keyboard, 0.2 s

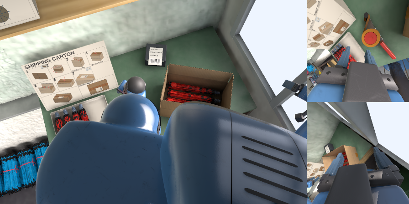R 565 969 437, -5 77 63, 88 33 -34, 94. L -137 1173 506, -30 92 24, 80 38 -47, 47. Base. Camera 1416, 0 93 37, 100 0 0

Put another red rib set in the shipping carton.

L> a45 f24 s19 q10 l5
